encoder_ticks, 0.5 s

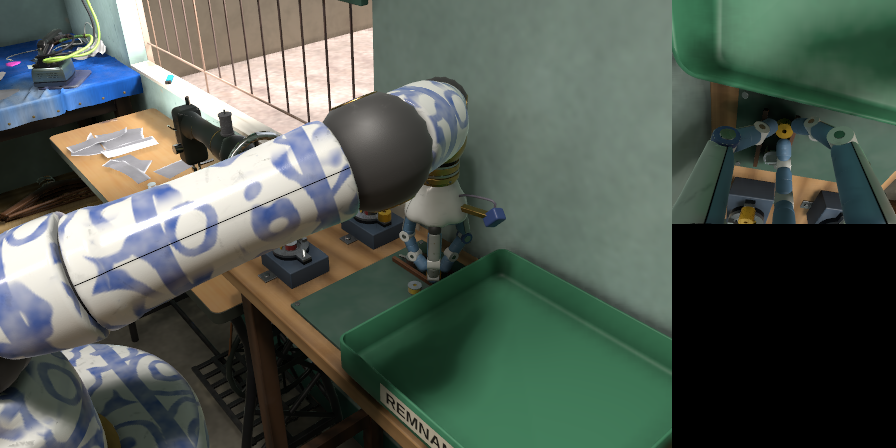R joints 25 76 65 69 -67 73 -123, 644 46 29, 0 -1 -100, -94 35 0, 19, tips 0 -17 147, 16 9 147, -15 9 147. Torso joints 518. Base. Camera 47 -451 588, 54 65 -53, 75 -66 -5
2337,2916,2787,2828,1281,2879,654,19,0,-17,147,16,9,147,-15,9,147,518,0,0,2048

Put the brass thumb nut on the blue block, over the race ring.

2336,2917,2786,2826,1281,2880,653,0,0,-9,144,8,4,143,-6,3,143,518,0,0,2048
